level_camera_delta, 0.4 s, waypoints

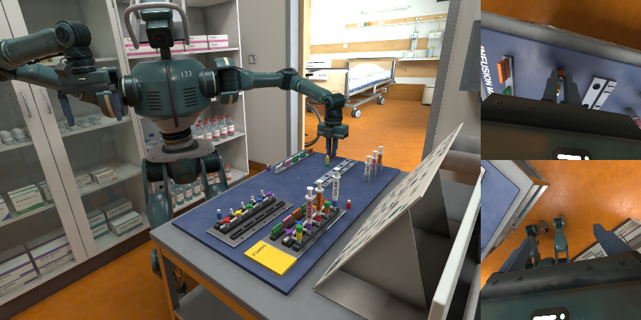R -405 154 755, 0 100 0, -97 0 -23, 110. L 341 427 1080, 0 100 0, 73 0 -68, 12. Base. Camera 465, -3 37 93, 100 7 0

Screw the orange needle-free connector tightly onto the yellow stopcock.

R500500500 L471458470500478500498 B501500500
